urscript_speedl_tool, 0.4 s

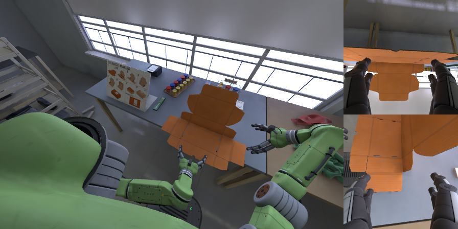R 455 578 289, -41 83 38, 45 -18 87, 126, tips 19 -74 146, 18 74 147, -18 74 147, -18 -74 147. L 118 659 229, 33 53 78, -92 0 39, 126, tips 19 74 147, 18 -73 147, -18 -74 147, -18 74 147. Base. Camera 1492, 0 78 62, 100 0 0

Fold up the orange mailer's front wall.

speedl(in_tool([0.000, 0.000, 0.000, 0.00, 0.00, 0.00]), a=5) # right
rq_move(0) # right
set_thumb([0.000, 0.000, 0.000]) # right
set_index([0.000, 0.000, 0.000]) # right
set_middle([0.000, 0.000, 0.000]) # right
set_ring([0.000, 0.000, 0.000]) # right
speedl(in_tool([0.000, 0.001, 0.001, 0.00, 0.00, -0.01]), a=5) # left
rq_move(0) # left
set_thumb([0.000, 0.000, 0.000]) # left
set_index([0.000, 0.000, 0.000]) # left
set_middle([0.000, 0.000, 0.000]) # left
set_ring([0.000, 0.000, 0.000]) # left
set_base([-0.025, 0.089, -0.176])
